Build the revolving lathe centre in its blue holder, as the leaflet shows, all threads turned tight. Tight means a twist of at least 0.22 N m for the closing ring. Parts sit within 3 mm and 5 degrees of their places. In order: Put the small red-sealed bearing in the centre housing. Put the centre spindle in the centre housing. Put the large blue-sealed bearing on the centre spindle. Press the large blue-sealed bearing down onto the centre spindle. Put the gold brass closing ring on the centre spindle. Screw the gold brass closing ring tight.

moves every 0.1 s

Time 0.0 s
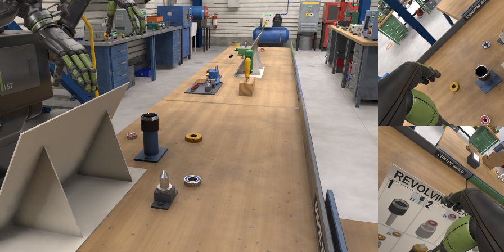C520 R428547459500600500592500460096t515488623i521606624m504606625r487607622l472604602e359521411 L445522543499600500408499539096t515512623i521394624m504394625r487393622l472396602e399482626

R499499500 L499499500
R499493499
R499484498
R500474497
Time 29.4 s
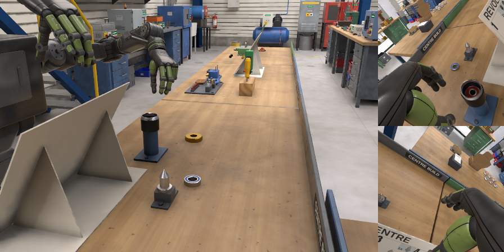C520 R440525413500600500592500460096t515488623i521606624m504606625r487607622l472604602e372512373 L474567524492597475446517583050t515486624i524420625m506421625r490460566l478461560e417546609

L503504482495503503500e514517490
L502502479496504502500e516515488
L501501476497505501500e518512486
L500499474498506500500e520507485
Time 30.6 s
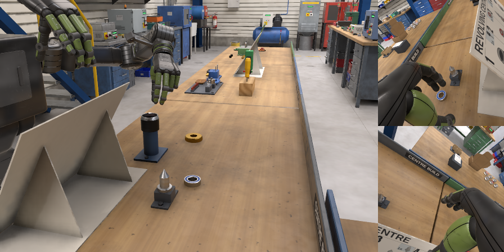C520 R440525413500600500592500460096t515488623i521606624m504606625r487607622l472604602e371511373 L474565492485596478471517594050t515486624i524420625m506421625r490460566l478461560e442548588

L497494482506505496500e513481485
L497493485506505495500e511482486
Re501499500 L498493487505504495500e509482486
L499494489505503495500e507483488
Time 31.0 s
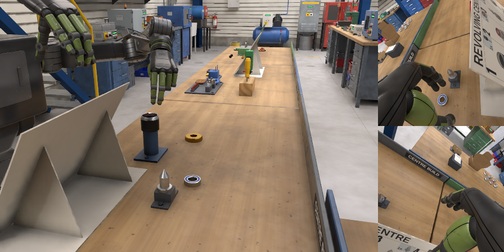C520 R440524413500600500592500460096t515488623i521606624m504606625r487607622l472604602e372512373 L474563486491599488479510597050t515486624i524420625m506421625r490460566l478461560e447540582

L500495492506502496500e506482488
L500494494505502496500e505484489
L500494495504502496500e503485492
L499496496504501496500e502488494
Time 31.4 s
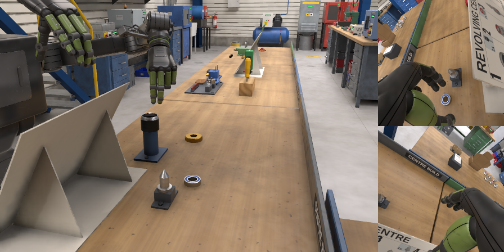C520 R440525413500600500592500460096t515488623i521606624m504606625r487607622l472604602e372512373 L475561483496600496482504598050t515486624i524420625m506421625r490460566l478461560e449532578

L500496498503500497500e502491494
L500497498503500498500e502493494
Le501494496
L499498500501501499500
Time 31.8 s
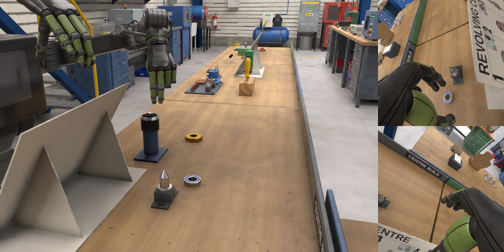C520 R440525413500600500592500460096t515488623i521606624m504606625r487607622l472604602e372512373 L475561482499600500483500598050t515486624i524420625m506421625r490460566l478461560e449529576

hold
hold
hold
L500504493499503500500m500501500
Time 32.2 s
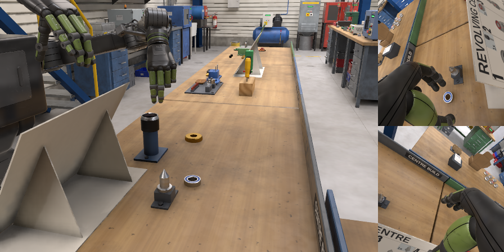C520 R440525413500600500592500460096t515488623i521606624m504606625r487607622l472604602e372512373 L476561482500600500484500599050t515486624i524420625m506421625r490460566l478461560e449529576

L502509485500507500500t501492500i499504500m500504499r500500499l501500499
L503515477500511500500t500498500i500503500m500502500r500500501l501500500
L504518471500512500500t501490499i499506500m500505499r500500499l500499499
L504523465500513500500t500502500i501500500m500499500r500500501l500499500
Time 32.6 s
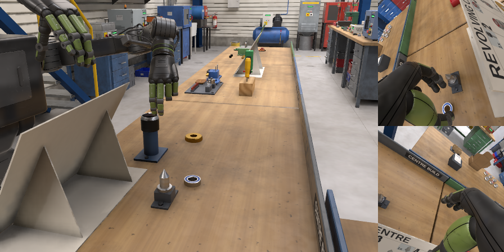C520 R440525413500600500592500460096t515488623i521606624m504606625r487607622l472604602e372512373 L478568471499600500500500600040t515479624i523425625m506425625r490460566l479461559e454532567

L505525462500513499500i500499500m500499500
L505526461500513499500
L505526460499513500500l500501500e508514454
L505525461499513500500e505512452
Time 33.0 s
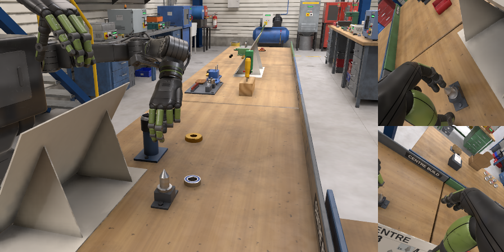C520 R440525413500600500592500460096t515488623i521606624m504606625r487607622l472604602e372512373 L480580454499600500520500598045t515483624i524423625m506423625r490460566l478461560e459538548

L505523465500512499500
L504519471500512499500
L503514478499512499500
L502510485499510499500
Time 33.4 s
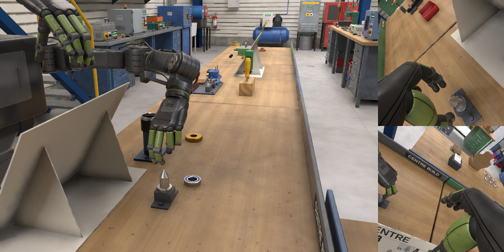C520 R440525413500600500592500460096t515488623i521606624m504606625r487607622l472604602e372512373 L483587442500600500536500593045t515483624i524423625m506423625r490460566l478461559e459543530

L500507490500506500500
L500502496500503500500
hold
hold
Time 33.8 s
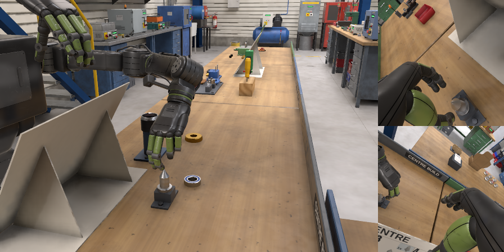C520 R440525413500600500592500460096t515488623i521606624m504606625r487607622l472604602e371512373 L483589439500600500542501591045t515483624i524423625m506423625r490460566l478461559e458544524

L499499501
L499500501t500496500i500504500m500504500
L498504503t500494500i500503500m500502500r500500499
L498509505t500497500i500503500m500503500
L498515505t500492499i500504499m500503499
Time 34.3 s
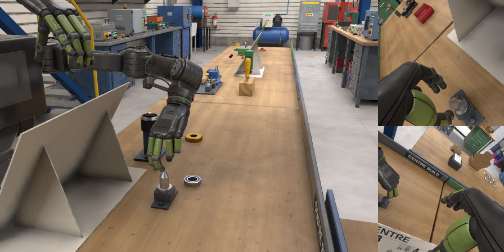C520 R440525413500600500592500460096t515488623i521606624m504606625r487607622l472604602e371512373 L483592440500600500542500591038t515479624i524426625m506425625r490460566l478461559e458545525

L498517504t500501500i500500501m501500500
L498516502500500499500t500492499i500504500m500503500r500500499l501499499
L499514501t500503501i500499501m500500501r500500501l501500500
L499509501r500500501
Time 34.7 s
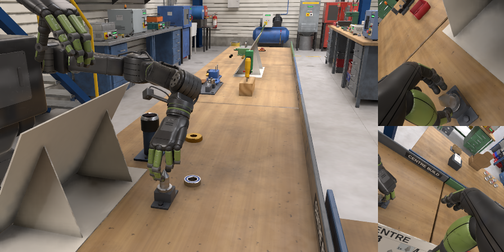C520 R440525413500600500592500460096t515488623i521606624m504606625r487607622l472604602e371512373 L482599441500600500542500591031t515474624i524429625m506428625r490460565l479461559e458549526

L499505501i500498500l500500501
L499502501
hold
L499499501
Lt500494500i500506500m500506500
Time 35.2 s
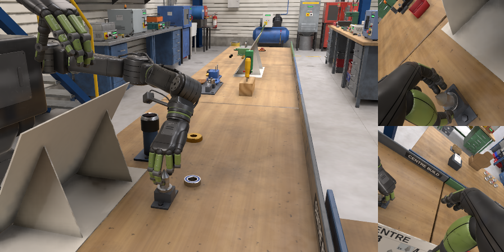C520 R440525413500600500592500460096t515488623i521606624m504606625r487607622l472604602e371512373 L483601441501600500541500591037t515479625i524427626m506427625r490460566l479461560e458551526

Li500512500m500511500
Lt500494500m500507500
Lt500495500i500506500m500502500
Lt500495500i500501500m500499500
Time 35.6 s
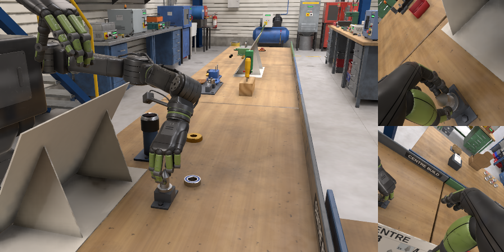C520 R440525413500600500592500460096t515488623i521606624m504606625r487607622l472604602e371512373 L482601441500600500541500591022t515473625i524437626m506435626r490460566l479461560e458551526

Lt500497499i500503499m500503499r500500499
Lt501490497i499507498m500507498r500500497l500500498
Lt501485495i498510497m500510497l501500497
Lt501486495r500500497
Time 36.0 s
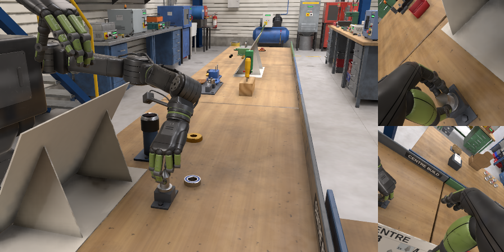C520 R440525413500600500592500460096t515488623i521606624m504606625r487607622l472604602e371512373 L482601441500600500541500591018t515469624i524438626m506436625r490460565l479461559e458551526

Lt501485496i498510497m499509497r500500497l501499497
Lt501486496i499510497r500500497
Lr500500497l500500498
Lt501487496i499508498m500508497r500500497l500500498
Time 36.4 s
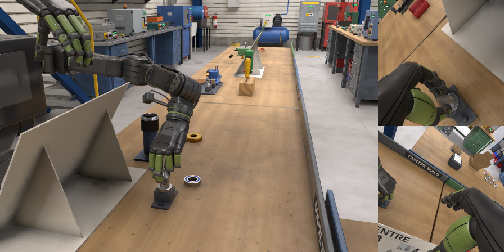C520 R440525413500600500592500460096t515488623i521606624m504606625r487607622l472604602e371512373 L482601441500600500541500591016t515469624i524439625m506437625r490460561l479460555e458551526

L499497502t501489497m500507498l500500498
L499490502500497500500i498507498r500499497l500499498
L499480502500495500500m500507497l500499498e502487504
L499469502500494500500e502482505
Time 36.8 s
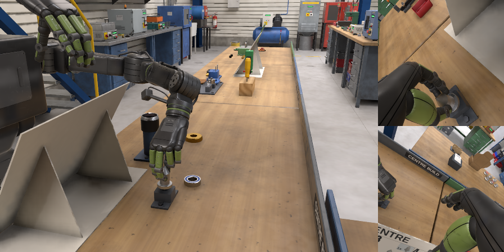C520 R440525413500600500592501460096t515488623i521606624m504606625r487607622l472604602e371512373 L482599441500600500539500592017t515470624i524439626m506437626r490460558l479460553e458548528

L499461503500493500500t500490497m500506498r500499499l500499499e502479506
L497456506500492500500t500491497i499506498m500505498l500499499e501478511
L496453511500492500500r499499499e501476516
L494453520500492500500i500505498m500504498r499499499e501476523
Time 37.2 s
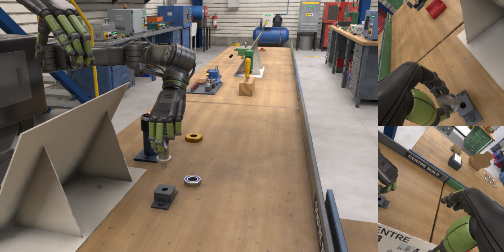C520 R440525413500600500592500460096t515488623i521606624m504606625r487607622l472604602e371512373 L482580443500600500527500596017t515471624i523439625m506437626r490458557l478458551e459538533

L493458528500492500500t501487497i499506498m500506498e499479532
L491465536499492500500t501484495i499507497m500507497r500499499e498485539
L490473541499493500500t501483495i498508498m500508497e496490542
L489480546500493500500e493493545
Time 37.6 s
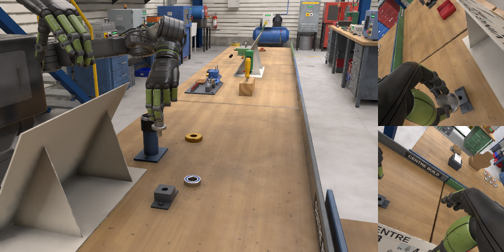C520 R440525413500600500592500460096t515488623i521606624m504606625r487607622l472604602e371512373 L478565458501600499516500599017t515470624i524439625m506437626r490458556l478458551e458531550

L488487548500492501500e489495548
L488492549500492501500t501485495i499509497
L488496549500492501500t501486496i499508497
L488499549500493500500t501487496i499507497m500507497
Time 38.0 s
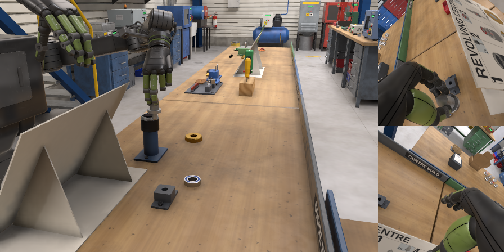C520 R440525413500600500592500460096t515488623i521606624m504606625r487607622l472604602e371512373 L473561479501600499504501600016t515470624i524440626m506437626r490457556l478458551e452530572

L488501549501493500500t501488497
L488503546501492501500i499506498
L489503543500492501500t501486496i499507498
L491503536500493500500t501484495m500507497
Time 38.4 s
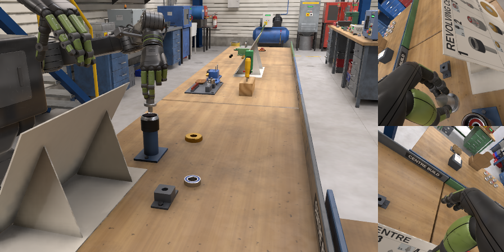C520 R440525413500600500592500460096t515488623i521606624m504606625r487607622l472604602e372512373 L469563499500600499492501600017t515470624i524439625m506437625r490457556l478458551e440534591

L492502528501493500500
L494502520501494500500t501485496
L496501513500496500500
L497499506t501487496
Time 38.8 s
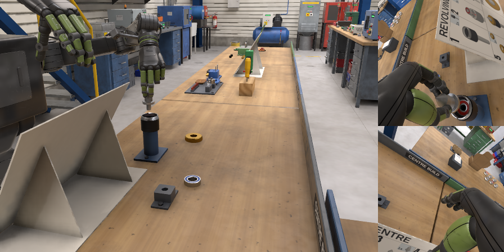C520 R440525413500600500592500460096t515488623i521606624m504606625r487607622l472604602e372512373 L466564509501600500483500599017t515470624i524439625m506437625r490457556l478458551e433536599

L498498501
Lt501488496m500507497
Lt501489497i498506498
L499499499t501487496i498507498
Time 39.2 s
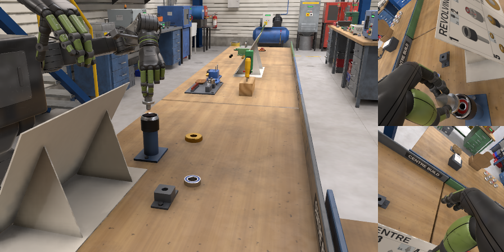C520 R440525413500600500592500460096t515488623i521606624m504606625r487607622l472604602e372512373 L466565509501600500483501599017t515470624i524439625m506437625r490457556l478458551e432536599

L499504499t501485496e500496499
L500510498i499508498m500508497e500499500
L500512498500500500500t501484495
L499514498t501486496
